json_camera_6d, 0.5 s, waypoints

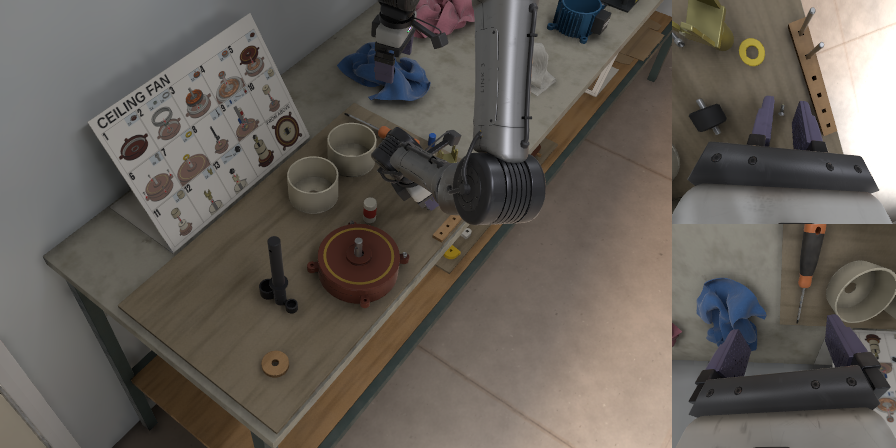R 121 -342 1465, 0 63 78, -42 71 -57, 94. L 193 -58 1406, 47 40 78, 37 72 -59, 26. Base. Camera 1105, 0 -63 -78
{"right": {"position": [0.121, -0.342, 1.465], "rotation": [0.908, 0.325, -0.265, -0.419, 0.707, -0.570], "gripper": 0.094}, "left": {"position": [0.193, -0.058, 1.406], "rotation": [0.804, -0.564, -0.190, 0.366, 0.720, -0.590], "gripper": 0.026}, "base": [0.000, 0.000, 0.000]}

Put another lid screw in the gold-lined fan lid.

{"right": {"position": [0.121, -0.342, 1.465], "rotation": [0.908, 0.325, -0.265, -0.419, 0.707, -0.570], "gripper": 0.094}, "left": {"position": [0.193, -0.048, 1.417], "rotation": [0.641, -0.662, -0.388, 0.386, 0.715, -0.583], "gripper": 0.015}, "base": [0.000, 0.000, 0.000]}
